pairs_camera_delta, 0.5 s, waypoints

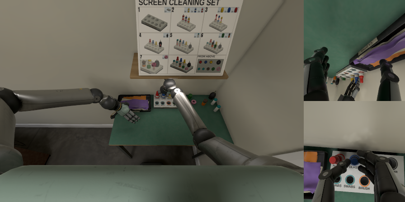R 102 -76 900, -3 12 99, 99 -14 5, 18, tips 0 -18 145, 23 15 146, 0 18 147, -23 16 146. L -149 84 789, 39 33 86, -52 -69 50, 126, tips 0 75 145, 23 -74 147, 0 -74 147, -23 -74 147. Base. Head 0 54. Camera 784, 0 -58 -81

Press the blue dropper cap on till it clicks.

R: position x=+0 y=+1 z=+1 rotation rx=-0.1 ry=+0.0 rz=+0.0 grip=+10 thumb thumb_x=+0 thumb_y=-6 thumb_z=+0 index index_x=+0 index_y=+7 index_z=+0 middle middle_x=+0 middle_y=+7 middle_z=+0 ring ring_x=+0 ring_y=+7 ring_z=+0 | L: position x=+0 y=+0 z=+0 rotation rx=+0.3 ry=-0.2 rz=+0.2 thumb thumb_x=+0 thumb_y=+0 thumb_z=+0 index index_x=+0 index_y=+0 index_z=+0 middle middle_x=+0 middle_y=+1 middle_z=+0 ring ring_x=+0 ring_y=+0 ring_z=+0 | base forward=+0 left=+0 turn_left=+0.0
